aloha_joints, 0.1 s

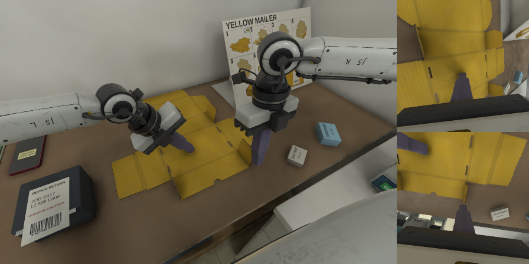R joints 99 66 -98 124 -78 94 -126, 327 -275 55, -17 -1 -99, 8 -100 0, 0. L joints 92 12 -103 88 -80 45 -104, 458 -134 18, 4 -54 -84, 6 -84 55, 0. Torso joints 290. Base. Camera 143 -31 439, 63 -27 -73, -39 -92 0
[1.604, 0.207, -1.804, 1.539, -1.395, 0.780, -1.811, 0.00, 1.736, 1.147, -1.705, 2.162, -1.367, 1.646, -2.204, 0.00, 0.290, 0.000, 0.000, 0.000]

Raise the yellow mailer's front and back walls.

[1.585, 0.199, -1.816, 1.525, -1.407, 0.772, -1.816, 0.00, 1.728, 1.131, -1.708, 2.137, -1.371, 1.646, -2.211, 0.00, 0.290, 0.000, 0.000, 0.000]
